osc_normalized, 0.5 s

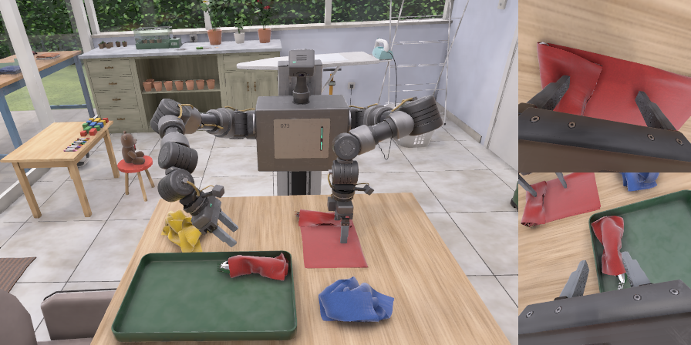R 655 -213 124, -2 64 -77, 100 3 0, 55. L 479 113 14, -1 0 -100, 100 3 -1, 110. Base. Camera 1459 -66 756, -88 -7 -48, -6 100 -4

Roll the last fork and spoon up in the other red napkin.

[0.000, 0.000, 0.000, 0.000, 0.000, 0.000, -0.01, -0.006, 0.297, 0.000, -0.002, -0.004, -0.015, -0.99, 0.000, 0.000, 0.000]
